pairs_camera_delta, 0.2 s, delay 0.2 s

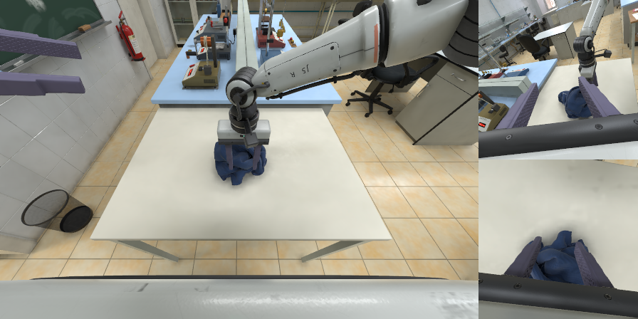R 12 18 520, 0 62 79, -100 0 0, 65. L -275 -152 261, 83 -19 53, 42 84 -35, 79. Base. Head 0 52. Camera 1356, 0 -62 -79

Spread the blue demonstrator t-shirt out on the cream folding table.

R: position x=-21 y=+20 z=+30 rotation rx=+0.0 ry=-0.1 rz=+0.0 grip=-4 | L: position x=-6 y=+1 z=-4 rotation rx=-3.8 ry=+4.1 rz=-11.6 | head pan=-0.1 tilt=-0.1
